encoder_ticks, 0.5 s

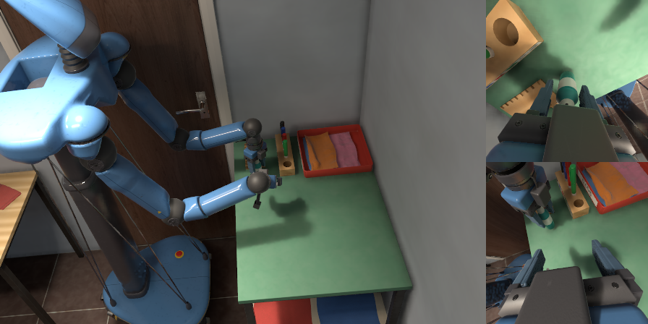R joints -6 20 89 43 -92 -64, 581 -9 928, 14 70 -71, 98 -19 0, 94. L joints -8 19 88 0 -107 -38, 546 154 846, 0 0 -100, -71 -70 0, 53. Torso joints 677. Base. Camera 582 -1229 2217, -5 72 -69, 99 -4 -11
1977,2281,3062,2533,999,1317,94,1962,2268,3046,2048,830,1619,53,677,0,0,2048

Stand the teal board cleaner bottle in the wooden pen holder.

1977,2281,3061,2533,999,1317,94,1962,2269,3047,2048,829,1618,47,677,0,0,2048
